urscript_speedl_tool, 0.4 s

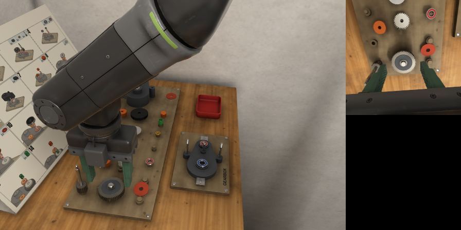R -112 444 374, 0 100 0, 99 0 -15, 63. Camera 498, 2 61 79, 100 -2 0

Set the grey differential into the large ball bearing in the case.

speedl(in_tool([0.001, 0.000, 0.027, 0.00, 0.00, 0.00]), a=5)
rq_move(108)
